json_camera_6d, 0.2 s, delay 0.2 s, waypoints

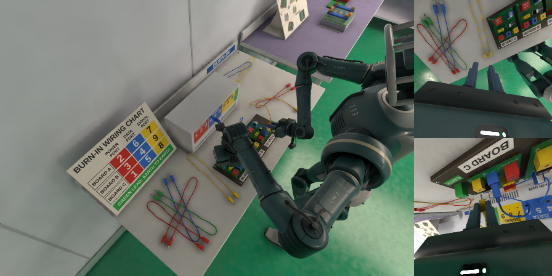R 330 -66 1223, -47 -20 86, -82 47 -34, 13. L 77 94 864, -3 50 86, 97 -19 15, 22. Base. Camera 1055, 1 -57 -82
{"right": {"position": [0.330, -0.066, 1.223], "rotation": [0.335, 0.860, 0.386, -0.815, 0.470, -0.338], "gripper": 0.013}, "left": {"position": [0.077, 0.094, 0.864], "rotation": [-0.238, -0.844, 0.480, 0.971, -0.190, 0.148], "gripper": 0.022}, "base": [0.000, 0.000, 0.000]}

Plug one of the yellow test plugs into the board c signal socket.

{"right": {"position": [0.332, -0.066, 1.227], "rotation": [0.336, 0.859, 0.386, -0.815, 0.470, -0.338], "gripper": 0.000}, "left": {"position": [0.077, 0.095, 0.865], "rotation": [-0.238, -0.844, 0.480, 0.971, -0.190, 0.148], "gripper": 0.022}, "base": [0.001, 0.001, 0.000]}
